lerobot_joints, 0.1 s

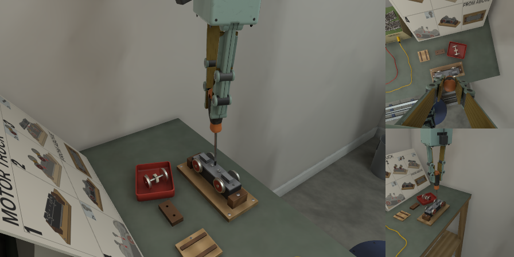R joints 35 30 99 -1 50 167, 655 -443 227, 1 -2 -100, -37 -93 1, 32. Torso joints 120. Camera 976 -64 477, -48 -69 -54, -82 57 0
{"j1.pos": 35.0, "j2.pos": 30.1, "j3.pos": 98.9, "j4.pos": -0.7, "j5.pos": 49.6, "j6.pos": 166.9, "grip.pos": 18, "t1.pos": 119.5}

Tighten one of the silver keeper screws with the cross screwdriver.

{"j1.pos": 35.1, "j2.pos": 29.7, "j3.pos": 99.3, "j4.pos": -0.3, "j5.pos": 49.3, "j6.pos": 166.0, "grip.pos": 0, "t1.pos": 119.5}
